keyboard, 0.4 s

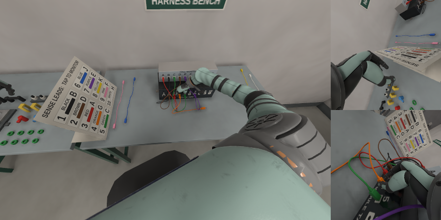R 106 571 499, -2 99 17, -99 0 -11, 0, tips 16 31 104, 14 49 105, 6 38 53. L -510 275 228, -24 97 8, -31 0 -95, 15, tips 13 -20 104, 13 -59 105, 5 -36 62. Base. Head -26 55. Camera 628, 1 83 55, 100 -1 0

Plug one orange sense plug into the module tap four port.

R> a1 f1 s6 thumb 2 -30 15 index -6 29 17 L> w1
